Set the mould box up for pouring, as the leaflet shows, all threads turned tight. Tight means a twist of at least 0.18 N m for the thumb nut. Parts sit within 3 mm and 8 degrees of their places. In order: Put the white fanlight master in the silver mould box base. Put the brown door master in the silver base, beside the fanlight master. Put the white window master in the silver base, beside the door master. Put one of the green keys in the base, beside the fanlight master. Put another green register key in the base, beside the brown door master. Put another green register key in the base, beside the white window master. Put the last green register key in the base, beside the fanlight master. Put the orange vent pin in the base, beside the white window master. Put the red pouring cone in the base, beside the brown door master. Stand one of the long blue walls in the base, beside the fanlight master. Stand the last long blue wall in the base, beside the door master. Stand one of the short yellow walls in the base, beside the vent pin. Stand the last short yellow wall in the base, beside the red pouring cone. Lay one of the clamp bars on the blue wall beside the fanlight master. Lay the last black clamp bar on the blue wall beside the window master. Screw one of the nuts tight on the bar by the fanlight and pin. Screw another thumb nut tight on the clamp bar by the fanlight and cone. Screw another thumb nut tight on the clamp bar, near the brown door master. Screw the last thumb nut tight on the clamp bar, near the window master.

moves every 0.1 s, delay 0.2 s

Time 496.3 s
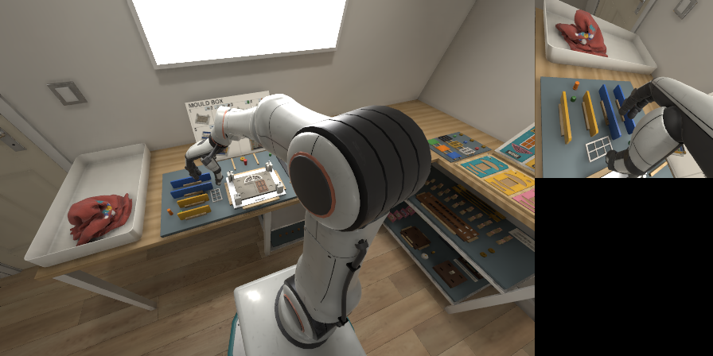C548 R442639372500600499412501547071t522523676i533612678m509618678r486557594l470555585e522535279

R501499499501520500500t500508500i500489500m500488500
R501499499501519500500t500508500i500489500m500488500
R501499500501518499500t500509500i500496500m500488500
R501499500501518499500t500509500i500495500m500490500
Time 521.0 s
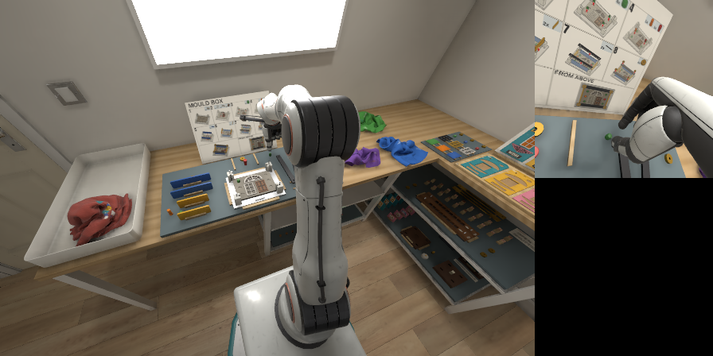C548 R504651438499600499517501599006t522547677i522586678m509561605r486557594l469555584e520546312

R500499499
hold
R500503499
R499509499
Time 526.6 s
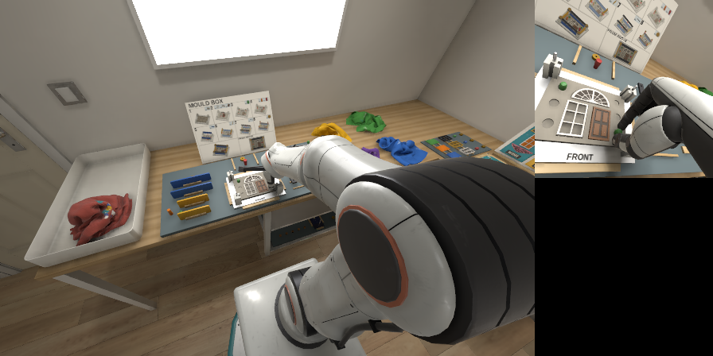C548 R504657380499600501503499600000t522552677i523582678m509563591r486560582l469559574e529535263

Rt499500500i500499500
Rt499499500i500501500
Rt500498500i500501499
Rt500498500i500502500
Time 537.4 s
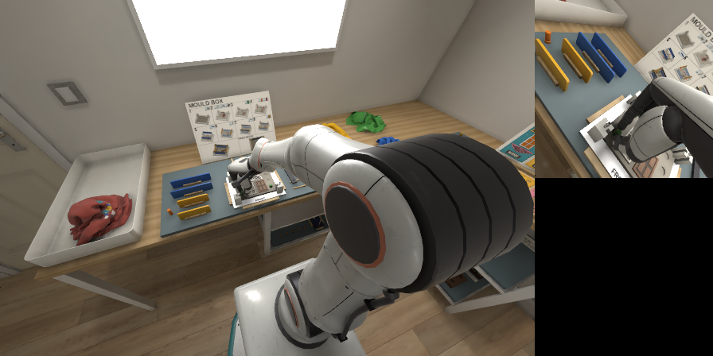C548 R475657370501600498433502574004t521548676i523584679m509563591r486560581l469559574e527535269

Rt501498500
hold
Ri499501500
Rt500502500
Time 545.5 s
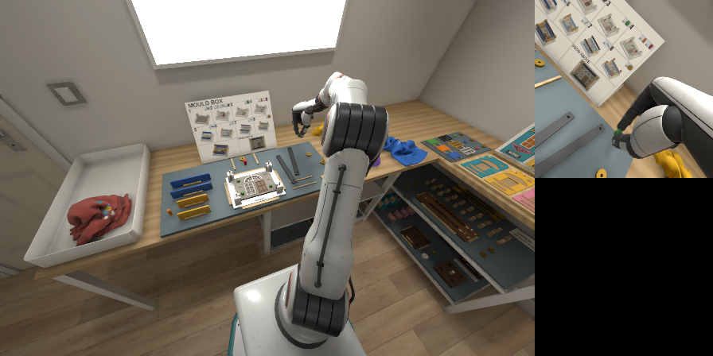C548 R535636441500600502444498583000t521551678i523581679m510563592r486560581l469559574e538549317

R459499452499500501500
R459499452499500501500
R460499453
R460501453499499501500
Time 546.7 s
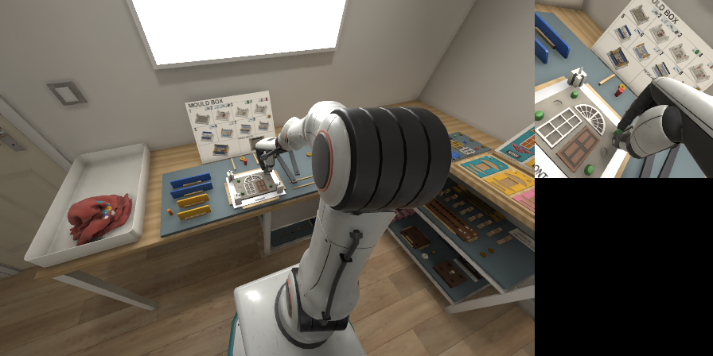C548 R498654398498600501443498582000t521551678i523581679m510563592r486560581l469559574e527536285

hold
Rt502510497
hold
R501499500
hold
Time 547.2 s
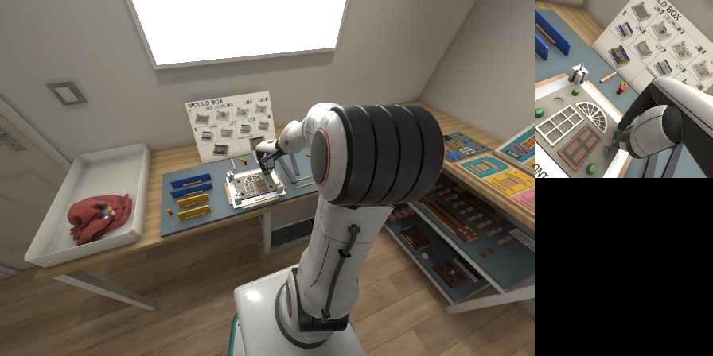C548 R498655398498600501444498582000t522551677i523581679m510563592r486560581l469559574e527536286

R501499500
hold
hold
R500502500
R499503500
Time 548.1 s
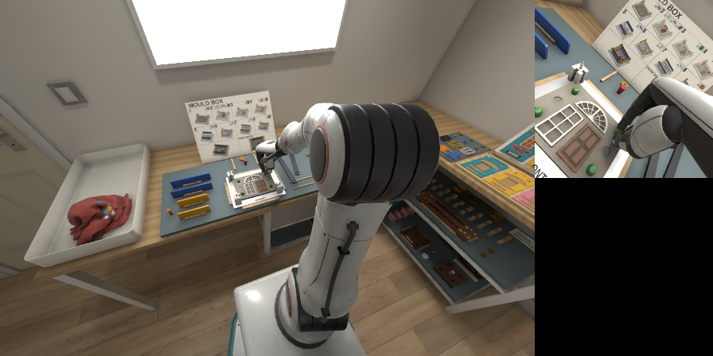C548 R498657398498600501444498582000t522551677i523581679m510563592r486560581l469559574e527537287

hold
Rt501504499i501496499
Rt499500500i500499500
Rt500499500i500501500
Rt500498500i500501500
Rt500498500i500502500
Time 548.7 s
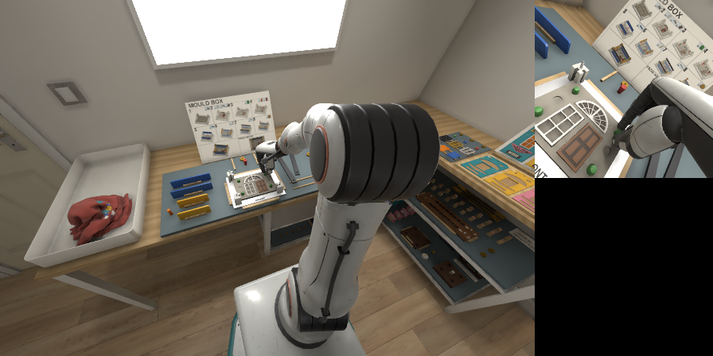C548 R498657398498600501444498583001t522551677i523583679m510563592r486560581l469559574e527537287

Rt500497500i499503500
Rt500495500i499505499m500498504r500498503l500499502
Rt500495499i499503499m500499507r500498506l500499505
Ri500501499m499501506r500499505l500498504
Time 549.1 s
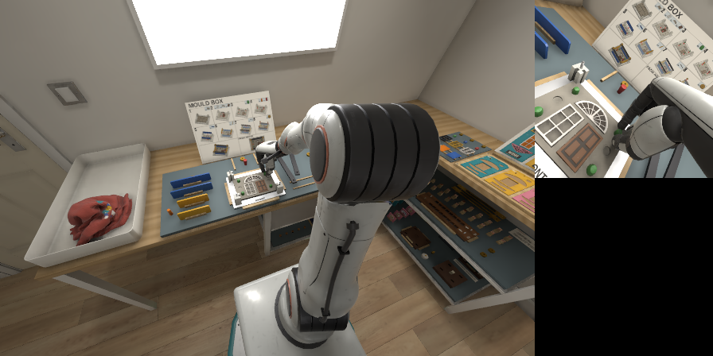C548 R498657398498600501444498582005t522548677i522585679m510563593r486559582l469558574e527537287

Rm499501506r500500503l500499503
Rt500501500i500499500m499500503r500500503l501498505
Rt500502500m500500503
Rm500500503r500500503l501499504
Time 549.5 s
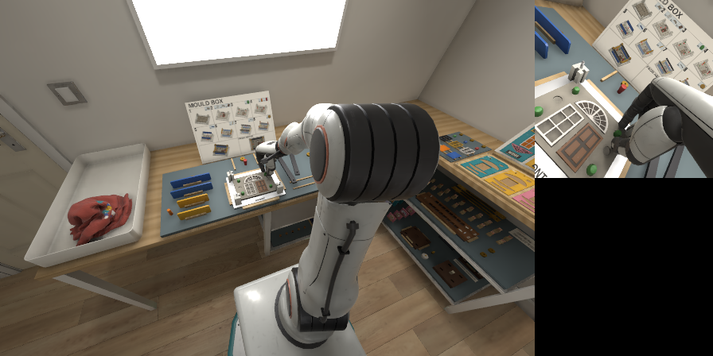C548 R498657398498600501444498582009t521544676i522587678m509563600r486558587l469557579e527537287

Rr500500503l501500503
Rm500500502r500500503
R498492499m500499502
R495479497r500499502
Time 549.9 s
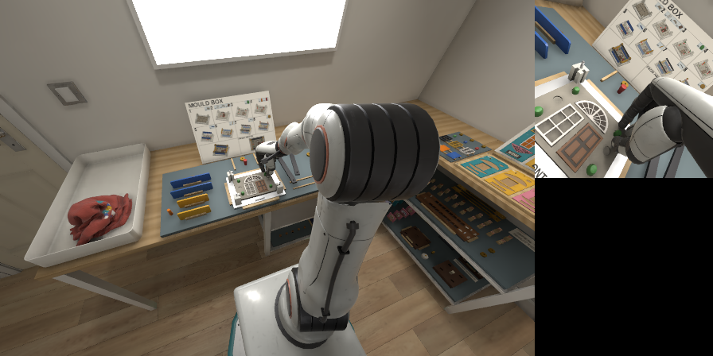C548 R498657398498600501444498582007t522546676i522586678m509563604r486558592l470555584e527537287

R485471491500501500500
R469473483500503500500
R455480476500503500500
R450489474500503499500
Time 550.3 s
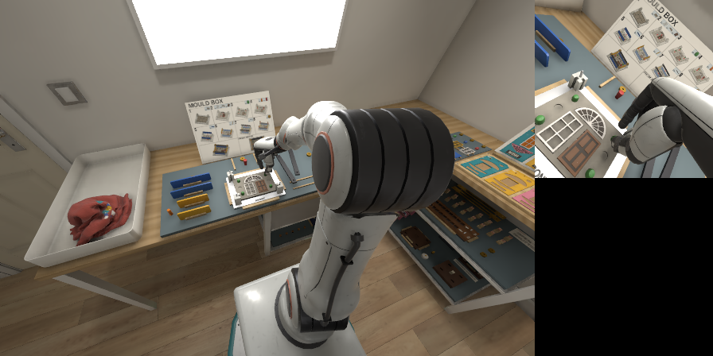C548 R491647394498600502445497584006t522546676i522586678m509562605r486557594l470555585e526535278

R451495474499504500500
R452498475499504500500
R455499476499504500500
R455500476499504501500
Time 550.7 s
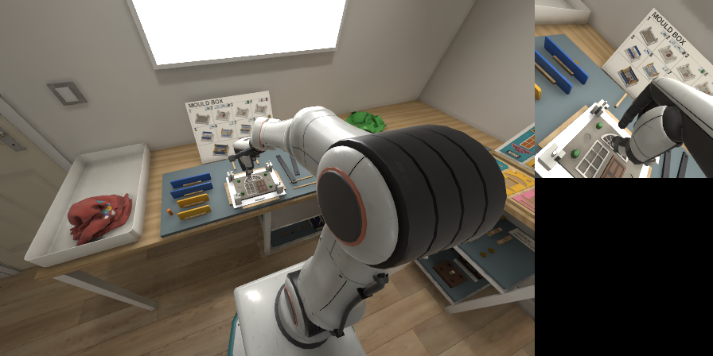C548 R470644384499600502449498586006t522546676i522586678m509562605r486557594l470555585e527535271

R456499477500504501500
R454499476500504501500
R451499474499504500500
R450500473499504500500
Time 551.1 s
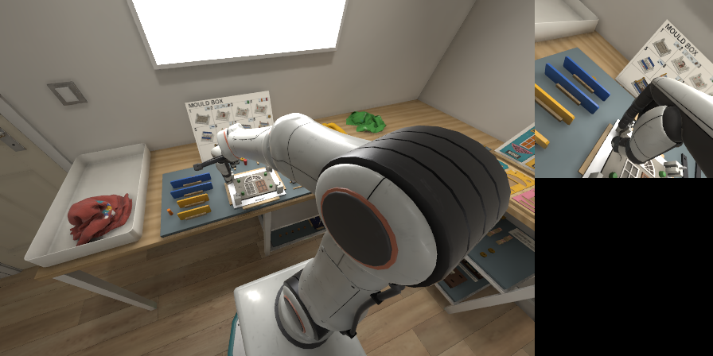C548 R450644373499600502454498589006t522546676i522586678m509562605r486557594l470555585e526535271

R448500473499504501500
R448500473499504501500
R447500473499504500500
R449501473499504500500
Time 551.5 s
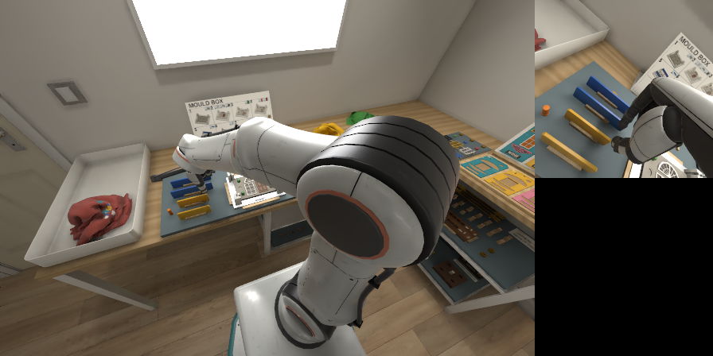C548 R430644363500600501459499591006t522546676i522586678m509562605r486557594l470555585e519535276

R450502473499504501500
R461506479
R476512487500501501500
R489513494
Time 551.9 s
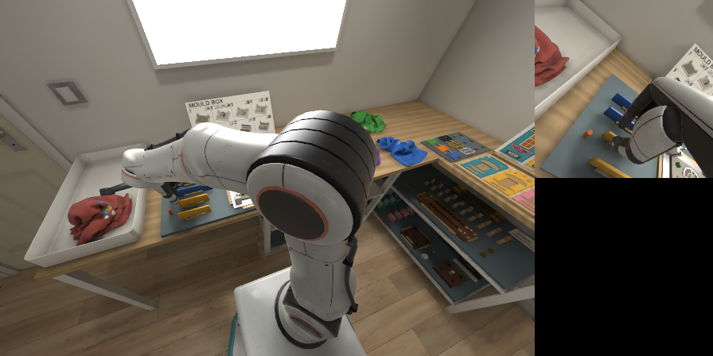C548 R407645350501600500465500594006t522546676i522586678m509562605r486557594l470555585e507538280

hold
hold
hold
hold
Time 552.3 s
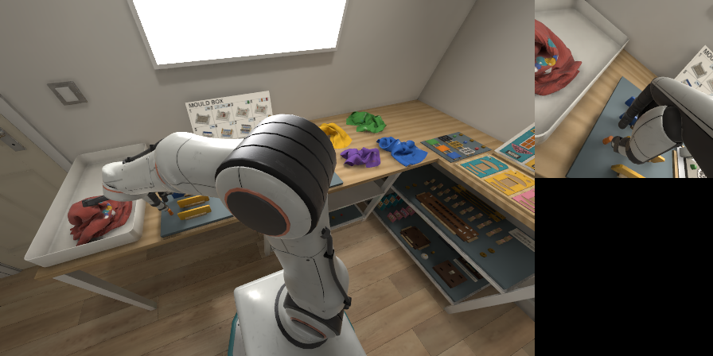C548 R404649349500600500465500594006t522546676i522586678m509562605r486557594l470555585e504539281

hold
R502499500
hold
hold
hold
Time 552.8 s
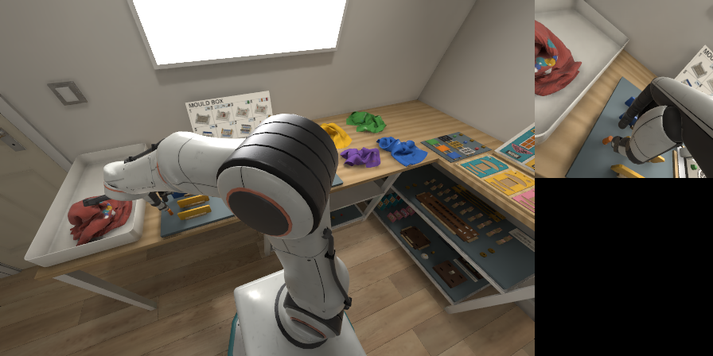C548 R404649349500600500465500594006t522546676i522586678m509562605r486557594l470555585e504539281

R502505498
R502512497
R502518497
R501520498
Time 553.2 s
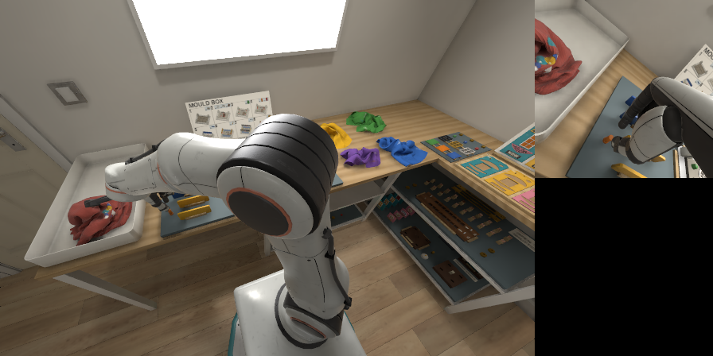C548 R404651348500600500465500594006t522546676i522586678m509562605r486557594l470555585e504539281

R501518499500501500500
R501513500
R501506500500500500500
hold
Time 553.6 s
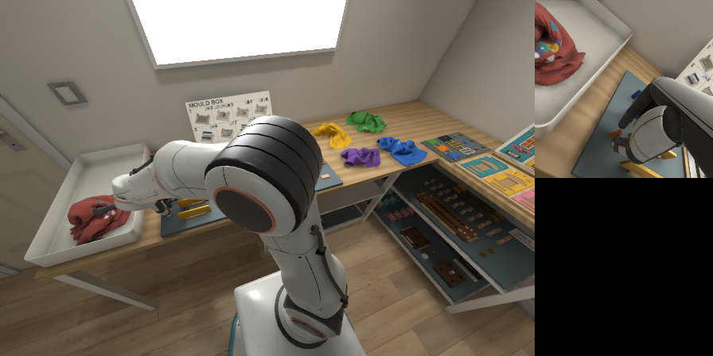C548 R404659348500600500466500594006t522546676i522586678m509562605r486557594l470555585e500540282

hold
Rt500502500i500497500
Rt500504500i501495500
Rt500504500i501495500
Rt500504500i501495500
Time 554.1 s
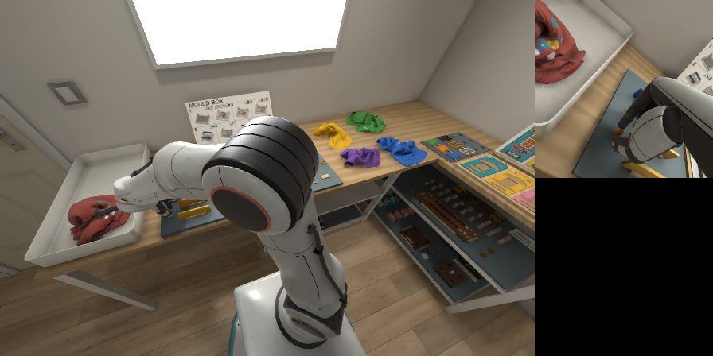C548 R404660348500600500466500594003t522548676i522584678m509562605r486557594l470555585e500540282

Rt499504500i500495500
Rt499500500i500498500
Rt500504499i500495498m500500498r500501498l500500498
Rt501506498i501494497m500499495r500500496l501500496
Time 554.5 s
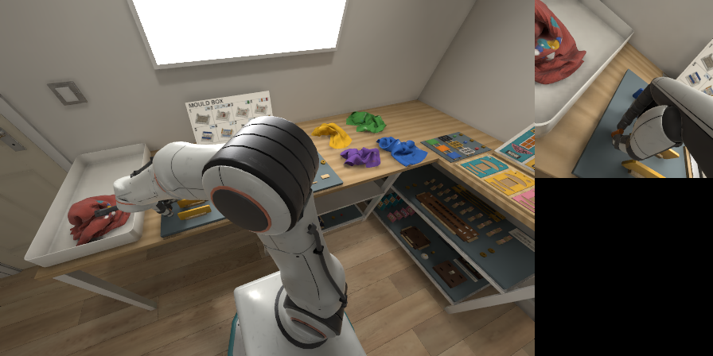C548 R404659348500600500466500594000t521550677i523580679m509562605r486557594l470555585e500540282

Rt501508498i501493498r500500496
Rm500500495r500500496l501501496
Rm500500495r500500496l501501496
Rr500501496
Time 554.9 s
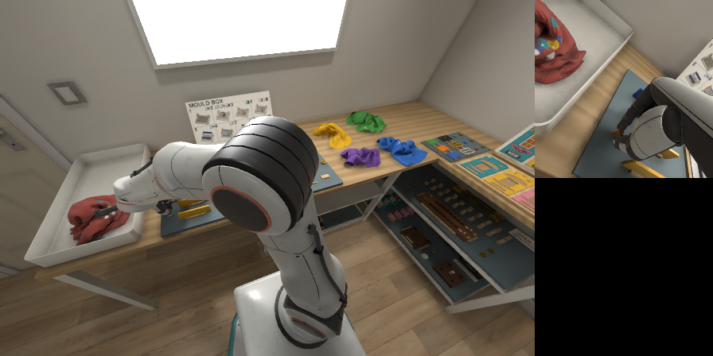C548 R404660348500600500466500594000t521551677i523580679m509561599r486557589l470556580e500540282

Rm500500496r500501496l500501497
R501497500m500500496r500501496l500501497
R502487500
R504475501500501500500m500501497r499501498l500501498
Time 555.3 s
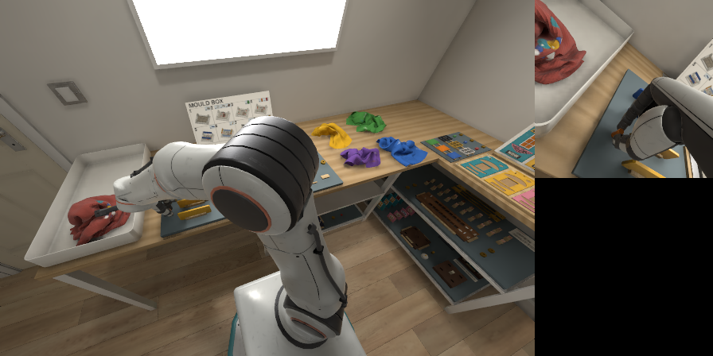C548 R404659348500600500466500594000t521551677i523579679m509562595r486558584l470557576e500540282

R508468503500505500500
R514469506500509500500m500501498r499502498l500501499
R526476511500517500500
R538484516500525500500
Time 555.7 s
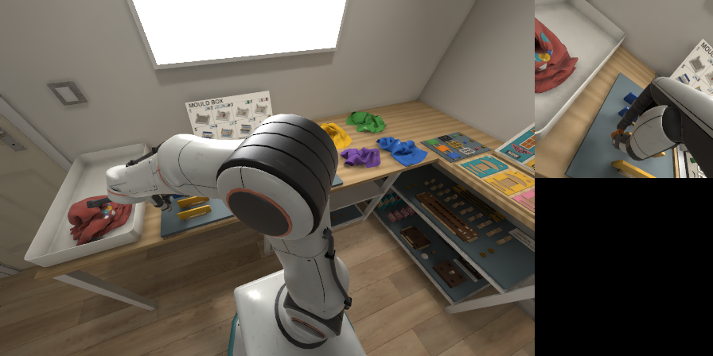C548 R407648349500600500472500596000t521551677i523579679m509563592r485559582l469558574e506538280

R546492519500530500500
R550498521501534499500
R551500522501534499500
R551500522501534499500
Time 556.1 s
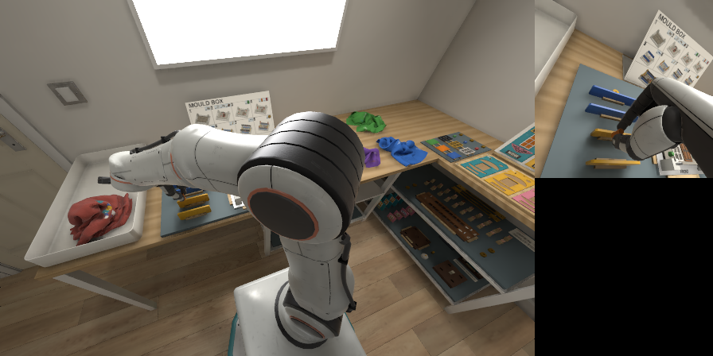C548 R425643357499600500515500599000t521551677i523579679m509563592r485560581l469559574e510537279

R552500522501535498500
R552500522501535498500
R552500522501535498500
R551501522501534498500
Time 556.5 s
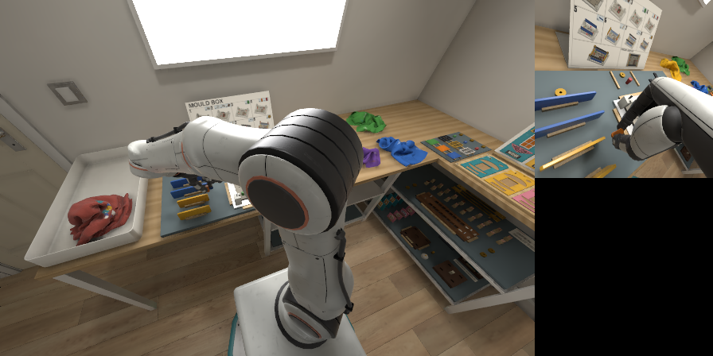C548 R447643367499600502562499579000t521551677i523579679m509563592r485560581l469559574e509538283

R550506522501533498500
R546512520500530498500
R529519512500519498500
R513524505500509498500
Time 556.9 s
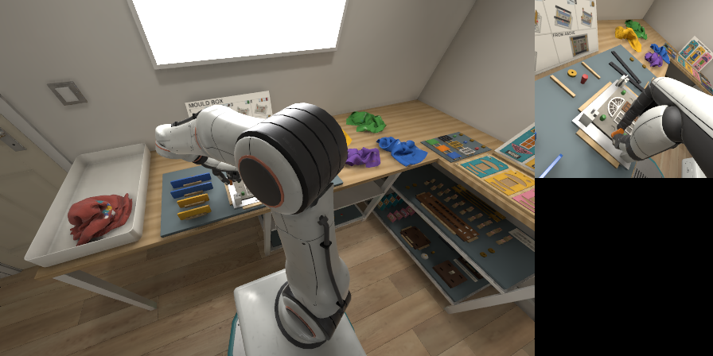C548 R467646376500600502591499542000t521551677i523579679m509563592r485560581l469559574e506540290

R504517501
R502506500
hold
hold
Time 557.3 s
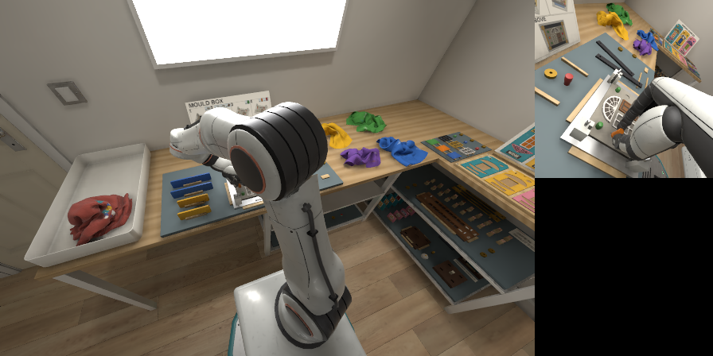C548 R471652377502600502594497534000t521551677i523580679m509563591r485560581l469559574e504542294

R501502499
R500505499
R500506499501500500500
R501505499
hold
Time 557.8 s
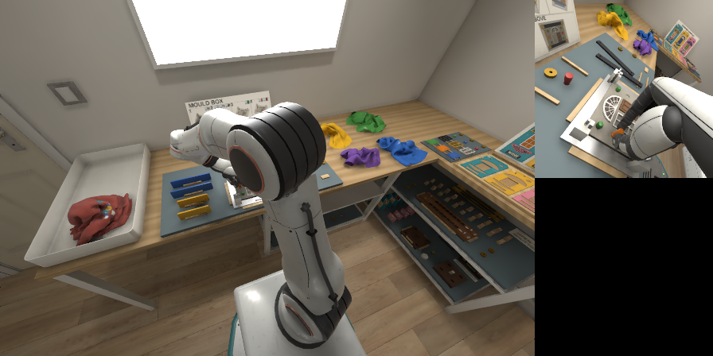C548 R470654377502600502594497534000t521551677i523580679m509563591r485560581l469559574e503542295

hold
hold
Rt501505499i501495499
Rt500502500i500498500
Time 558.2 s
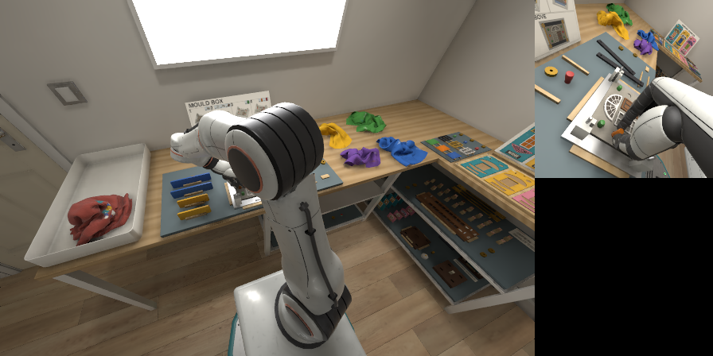C548 R471655377502600503594497534000t521551677i523580679m509563591r485560581l469559574e503542295

Rt500499500i500501500
Rt500499500
Rt500498499i500502499
Rt500498500i499503500
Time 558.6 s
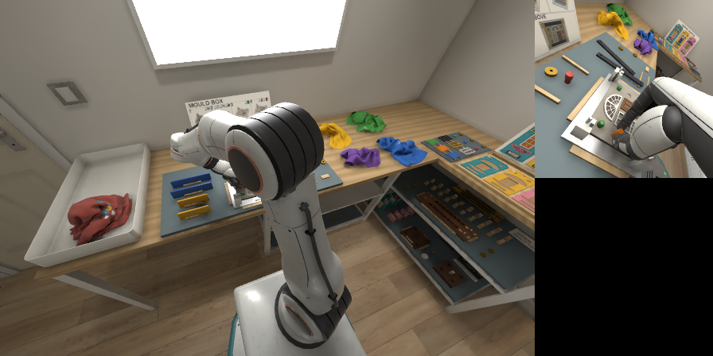C548 R471655377502600503594497534001t521550677i523580679m509563591r485560581l469559574e503542295

Rt500495500i499507500m500500502r500499502l500499502
Rt500497500i499505500m500500503l501498505
Rt500499500m500496507r500498509l500499505
Rt500501500m500499509l500500505
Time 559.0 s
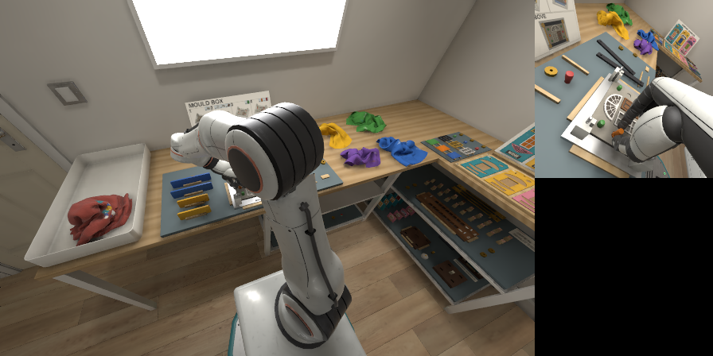C548 R471655377502600503594497534007t521545677i522586678m509563593r485559583l469557576e503542295

R501498500r500499506l500500504
R501490500m499502505r500500503
R501481499i500499500m499500503r500500503l501500502
R501473499m500500503l501500502
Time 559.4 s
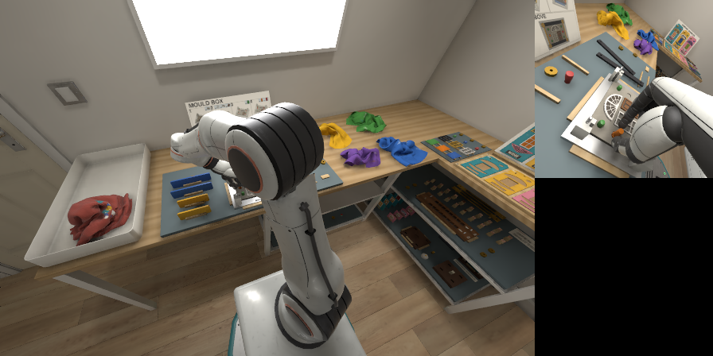C548 R471655377502600503594497534007t521546677i522587678m509562602r486557591l469557581e503542294

R501470499m500500502l501499501
R501473500l501499501
R501480500
R501489500l501499501
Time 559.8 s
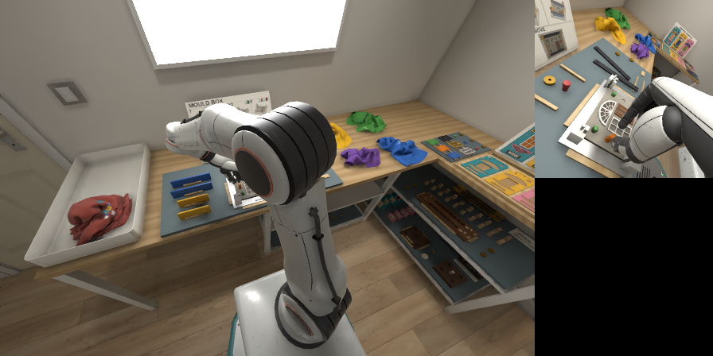C548 R471643377502600503594497534006t521546677i522586678m509562605r486557594l469556583e507540291

hold
hold
hold
hold
R501500499
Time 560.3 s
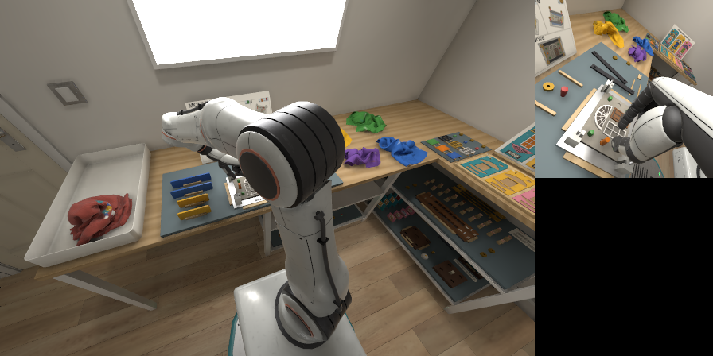C548 R471639377502600503594497534006t521546677i522586678m509562605r486557594l470555584e507540290

hold
R500500499
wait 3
Rt500499500i500503500m500500501
Rt500486503i499519503m499501516
Rt500466503i504539503m498513544
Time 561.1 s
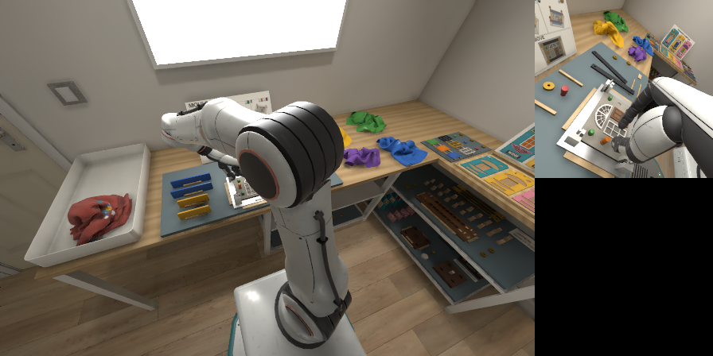C548 R470640377502600503594497534006t521546677i522586678m509562605r486557594l470555584e507540290

Rt500448500i509550500m498553565
Rt501457497i508535498m500582552
Rt501471495i508524495m502571525
Rt500488497m502533503
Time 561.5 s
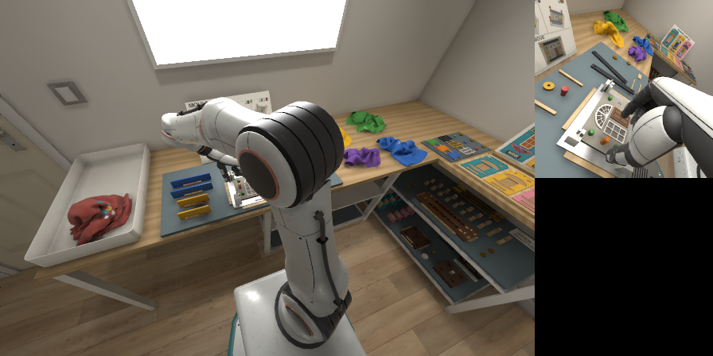C548 R470640377502600503594497534089t521503680i528633681m507593666r486557594l470555584e507540290

Rm501511499
hold
R501497500t500507501i500491501m500495500
R501495501t500512501i500485501m500487500
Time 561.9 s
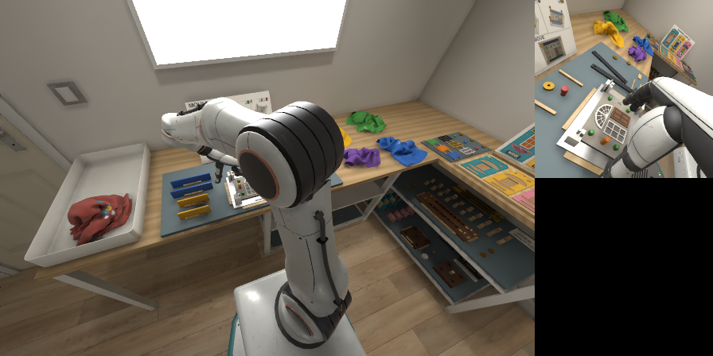C548 R470640377502600503594497534136t521485675i534649677m509648678r486557594l470555584e507540290

R502493503500499500500t500515501i500486501m500487501
R502492506500497500500t500512500i500489500m500488500
R502493509500496500500t500512500i500488500m500488500
R502494511500496500500t500512500i500489500m500488500
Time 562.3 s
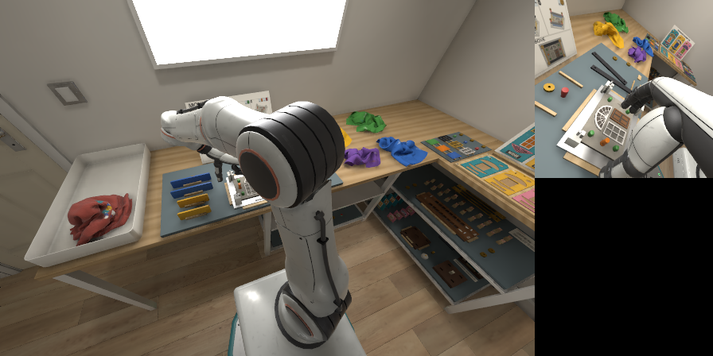C548 R471638378502600503593497536113t522499677i534633678m508635678r486557594l470555584e508540290

R501496512499496500500t500512500i500489500m500488500
R501496512500496501500t500511500i500489500m501488500
R502497513500496501500t500510500i500489500m501488500
R502497512500495500500t500510500i500488500m500488500
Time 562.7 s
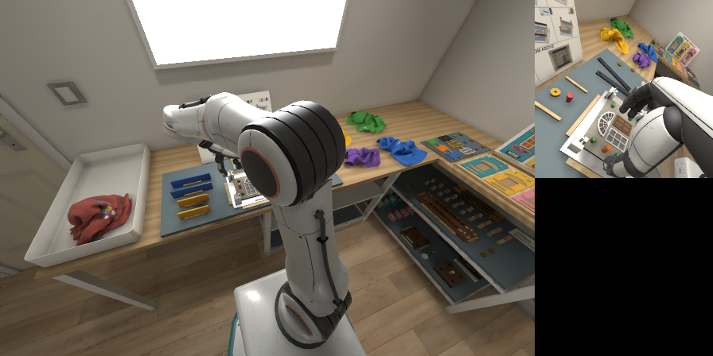C548 R471636383502600502591497541084t522514677i533619678m508619678r486557594l470555584e507540292

R502498512500495500500t500509500i500488500m500488500
R501498512501496500500t500509500i500487500m500488500
R502498513501496501500t500509500i500487500m500488500
R502499512500495501500t500510500i500489500m500488500
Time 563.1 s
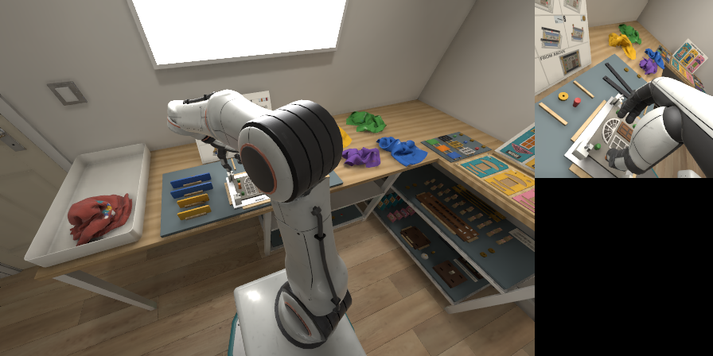C548 R471635389502600502588498548056t521526677i533603678m509604678r486557594l470555584e507540293

R502499512500495500500t500510500i500494500m500495500
R501499512500496500500t500510500i500497500m500496500
R501499513500496500500t500505499i500496499m500496499r500500499l500500499
R502499512500496501500t500501500i500499500m500498500r501500500l500500501
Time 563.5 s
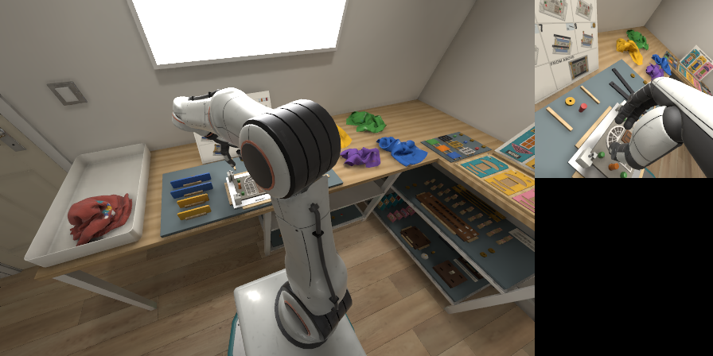C548 R471635395501600501584498554031t522539677i534591678m509592678r486557594l470555584e507541295

R502499512501495501500t500502500i500499500m500499500r501500500l500500501
R502498512501495500500t500509498i499496499m500497499r500501498l500501498
R502499512500496500500t500502500i500501500m500501500r499500500l501500500
R502499512500496500500i500502500
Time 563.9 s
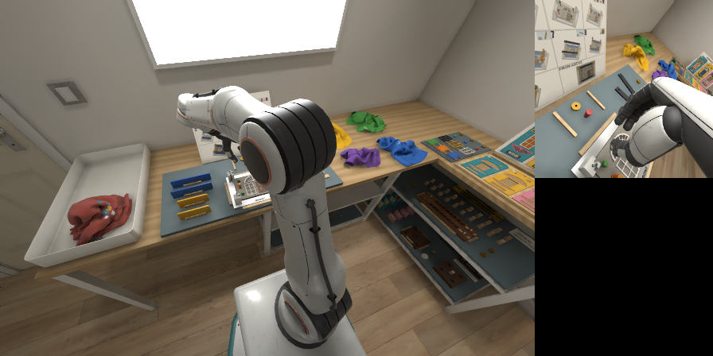C548 R471635400501600501581499559026t522542677i534589678m509589678r487557594l470555585e507542297

R502500512500496500500
R501500512501496501500
R501500512501495501500
R502500512500495500500
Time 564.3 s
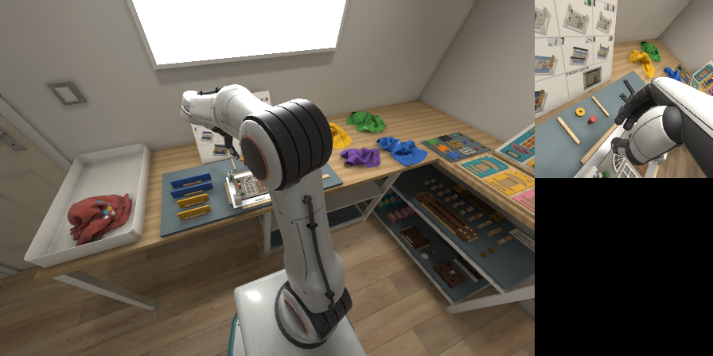C548 R471635406501600500576499565025t521543677i533590678m509590678r486557594l470555585e506543300

R502500512500496500500
R502501512500496501500
R502501511500496501500
R502502511501496500500
